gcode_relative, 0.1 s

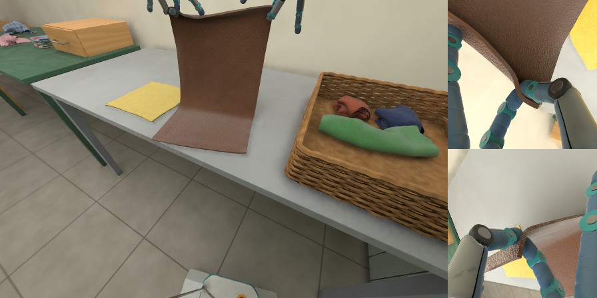R 698 18 287, 57 35 -74, -82 16 -55, 0, tips 0 -8 120, 83 0 119, 0 2 117, -75 0 122. L 711 281 289, 61 -3 -79, -79 5 -61, 0, tips 0 6 120, 76 0 122, 0 -5 120, -84 0 118. Base. Head 13 46. Camera 155 18 339, 68 15 -72, 22 -98 0

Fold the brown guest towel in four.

T1 G91 G1 X-0.4 Y3.0 Z-8.4
T2 G91 G1 X-2.5 Y3.2 Z-8.3 A0.1 B-0.4 C0.5 S0.0
